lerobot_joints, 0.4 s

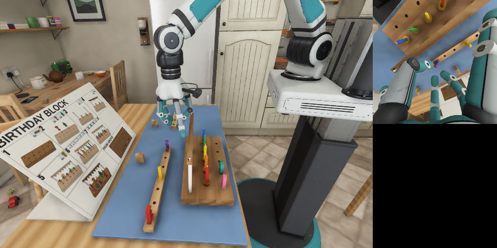R joints -36 31 99 1 52 23, 498 329 178, -3 0 -100, 98 21 -2, 25, tips 0 -20 147, 113 -37 129, 12 17 146, -12 16 146, -112 -36 130. Torso joints 766. Base. Camera 311 825 473, 24 -83 -51, -96 -27 -2
{"j1.pos": -36.4, "j2.pos": 30.6, "j3.pos": 98.6, "j4.pos": 1.1, "j5.pos": 51.8, "j6.pos": 23.5, "grip.pos": 16, "thumb_x.pos": 0.0, "thumb_y.pos": -20.3, "thumb_z.pos": 146.7, "index_x.pos": 113.1, "index_y.pos": -36.8, "index_z.pos": 128.9, "middle_x.pos": 12.2, "middle_y.pos": 16.6, "middle_z.pos": 146.2, "ring_x.pos": -12.0, "ring_y.pos": 16.4, "ring_z.pos": 146.4, "little_x.pos": -112.4, "little_y.pos": -36.5, "little_z.pos": 129.6, "t1.pos": 765.6, "forward.pos": 0.0, "left.pos": 0.0, "turn_left.pos": 0.0}

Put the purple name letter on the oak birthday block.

{"j1.pos": -32.5, "j2.pos": 42.0, "j3.pos": 92.5, "j4.pos": 1.0, "j5.pos": 46.6, "j6.pos": 19.5, "grip.pos": 16, "thumb_x.pos": 0.0, "thumb_y.pos": -20.4, "thumb_z.pos": 146.7, "index_x.pos": 113.6, "index_y.pos": -37.1, "index_z.pos": 128.4, "middle_x.pos": 12.7, "middle_y.pos": 17.2, "middle_z.pos": 146.5, "ring_x.pos": -12.1, "ring_y.pos": 17.0, "ring_z.pos": 146.7, "little_x.pos": -113.6, "little_y.pos": -37.1, "little_z.pos": 128.4, "t1.pos": 765.6, "forward.pos": 0.0, "left.pos": 0.0, "turn_left.pos": 0.0}
